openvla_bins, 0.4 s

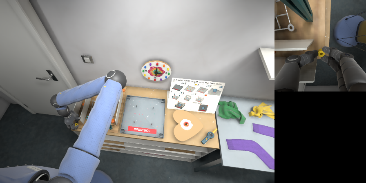R -502 265 1312, 0 53 85, -20 83 -52, 9, tips 0 -17 176, 15 15 178, -15 14 178. Base. Camera 1312, 0 -53 -85

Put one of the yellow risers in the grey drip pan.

132 82 55 128 128 128 0 128 130 127 128 126 127 128 126 127 128 128 128
